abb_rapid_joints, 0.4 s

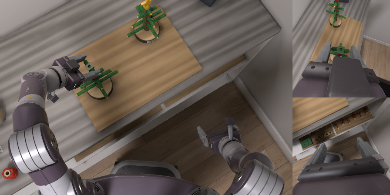R joints 30 -10 46 135 119 32 12, 332 -228 971, 56 21 -80, 35 -94 0, 94. L joints 25 14 14 112 -109 -48 56, 489 214 1094, 52 -53 -67, -71 -71 1, 61. Torso joints 726. Base. Camera 148 8 2163, 22 1 -97, 7 -100 1
T_ROB_R: MoveAbsJ [30.1,-9.9,46.2,135.2,119.4,31.8,12.1], vmax, fine, tool0;
T_ROB_R: g_MoveTo 94.0;
T_ROB_L: MoveAbsJ [24.6,13.9,13.6,112.4,-108.9,-47.6,55.9], vmax, fine, tool0;
T_ROB_L: g_MoveTo 60.6;
Set_torso [726.0];
Set_base [0.0,0.0,0.0];

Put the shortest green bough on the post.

T_ROB_L: MoveAbsJ [25.1,16.3,13.3,110.2,-111.6,-50.4,54.5], vmax, fine, tool0;
T_ROB_L: g_MoveTo 50.6;
Set_base [0.1,-0.1,0.0];
